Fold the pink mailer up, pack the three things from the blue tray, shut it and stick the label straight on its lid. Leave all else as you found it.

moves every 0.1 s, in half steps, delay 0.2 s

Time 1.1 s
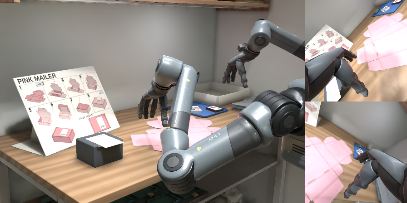C514 R587568624499600500455500589096t517487622i529606624m506607625r482607621e683551606 L505592560500600499545499411096t517513622i529394623m506393625r482393621e518599468

hold
R500496500 L500496500
R500490500e500490500 L500488500e500490500
R500478500e500478500 L500478500e501478498
R501468498e500466500 L500468500e501468498
R501460498e500460500 L501460498e500460500
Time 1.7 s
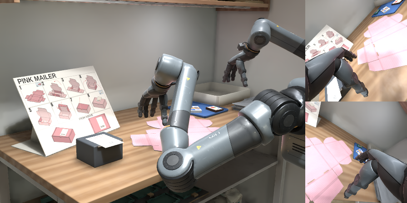C514 R587565624499600500455500589096t517487622i529606624m506607625r482607621e683549606 L505588560500600499545499411096t517513622i529394623m506393625r482393621e518597468

R500450500e498454499 L501452498e499456502
R500444500e498452499 L500446500e496452504
R501456498e500458500 L500456500e497458501
R500462500e500462500 L500460500e500460500
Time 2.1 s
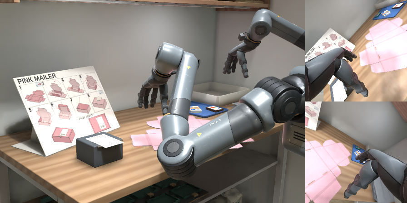C514 R587554623499600500455500589096t517487622i529606624m506607625r482607621e682539606 L504578560500600499545499411096t517513622i529394623m506393625r482393621e518587468

R500462500e500462500 L502460501e500460500
R500462500e500460500 L500462500e500460500
R500458500e500460500 L500460500e500462500
R502460501e500462500 L500460500e502462501
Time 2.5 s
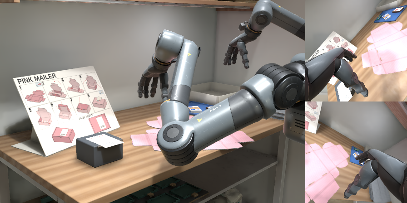C514 R587546624499600500455500589096t517487622i529606624m506607625r482607621e682530606 L504569560500600499545499411096t517513622i529394623m506393625r482393621e518578468

R500460500e500458500 L500458500e500458500
R500460500e500458500 L500458500e500458500
R500456500e500458500 L501458498e500458500
R500460500e500460500 L501462498e501460498
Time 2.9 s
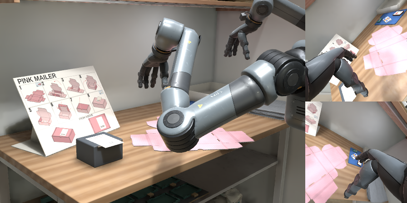C514 R587536624499600500455500589096t517487622i529606624m506607625r482607621e682521606 L504560560500600499545499411096t517513622i529394623m506393625r482393621e518570469

R500462500e500460500 L500462500e501460498
R500460500e500460500 L500460500e500460500
R500460500e500460500 L502460501e500460500
R501460498e500460500 L502460501e500460500
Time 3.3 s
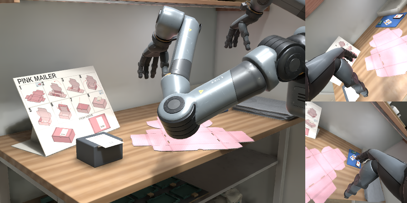C514 R586529624499600500455500589096t517487622i529606624m506607625r482607621e682513606 L504553560500600499545499411096t517513622i529394623m506393625r482393621e518561468

R501460498e502460501 L500460500e500460500
R502458501e500460500 L500458500e500460500
R500462500e502462501 L500462500e501462498
R500472500e502466501 L500472500e504466496
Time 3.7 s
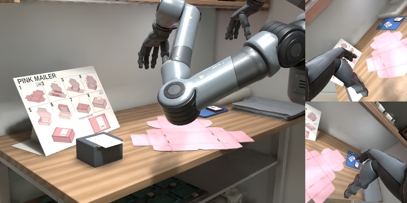C514 R587519624499600500455500589096t517487622i529606624m506607625r482607621e682504606 L505542560500600499545499411096t517513622i529394623m506393625r482393621e518552468

R500482500e502476501 L500482500e504476496
hold
hold
hold
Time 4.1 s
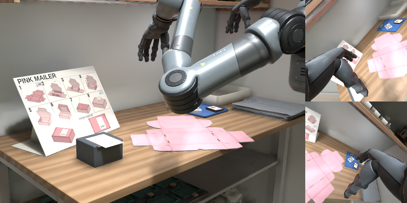C514 R587516624499600500455500589096t517487622i529606624m506607625r482607621e683499606 L505540560500600499545499411096t517513622i529394623m506393625r482393621e518547468

hold
hold
L501498498 B501500500
B509500500
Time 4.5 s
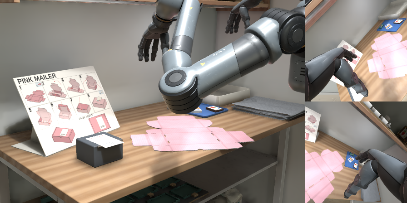C514 R587516624499600500455500589096t517487622i529606623m506607625r482607621e683499606 L505540560500600499545499411096t517513622i529394623m506393625r482393621e518547468

B520500500
B527500500
B522500500
B510500500
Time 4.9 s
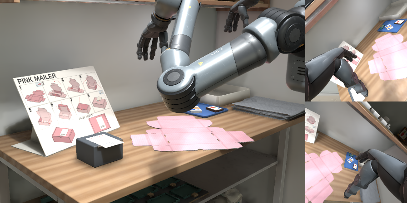C514 R583516631499600500455500589096t517487622i529606623m506607625r482607621e679499612 L501539568500600499545499411096t517513622i529394623m506393625r482393621e515547474

hold
hold
hold
hold
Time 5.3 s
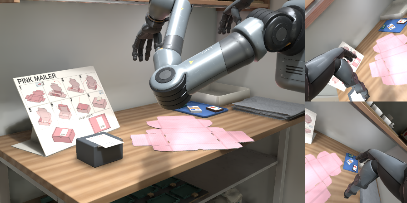C514 R582516632499600500455500589096t517487622i529606623m506607625r482607621e678499614 L500540569500600499545499411096t517513622i529394623m506393625r482393621e514547476

hold
hold
hold
hold
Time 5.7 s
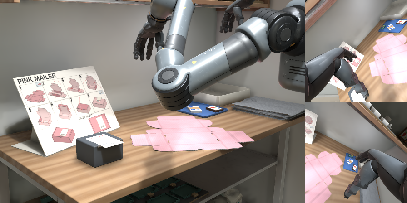C514 R582516633500600500455500589096t517487622i529606623m506607625r482607621e678499614 L500540570500600499545499411096t517513622i529394623m506393625r482393621e514547476

hold
R500500500
R495506502497500501500
R487512495495500506500
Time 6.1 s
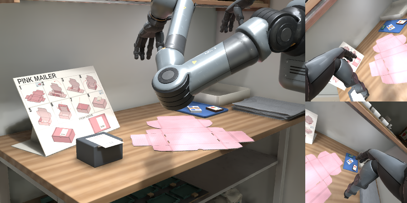C514 R582515632499600500455499589096t517487622i529606623m506607625r482607621e678499614 L500539568500600499545499411096t517513622i529394623m506393625r482393621e514547476

R479516485489498512500
R470520476485498517500e502514501
R460524468479500523500e497512501
R448530460472502528500e495524502
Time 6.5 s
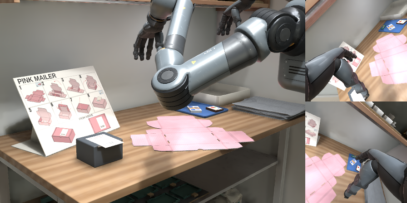C514 R577519629491599493454503589096t517487622i529606623m506607625r482607621e678501615 L500539569500600499545499411096t517513622i529394623m506393625r482393621e514547476

R442534451465502534500e496536503
R438530442458504539500e502540501
R437526434448508541500e498546499
R435518429438512543500e495550497
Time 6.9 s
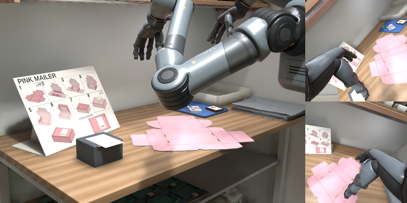C514 R564525618468589469453514587096t517487622i529606623m506607625r482607621e677508615 L500540569500600499545499411096t517513622i529394623m506393625r482393621e514547476

R435512425427516546500e498556495
R439502426417522545500e504558493
R444492434404528543500e501564489
R451486442392532540500e501570485
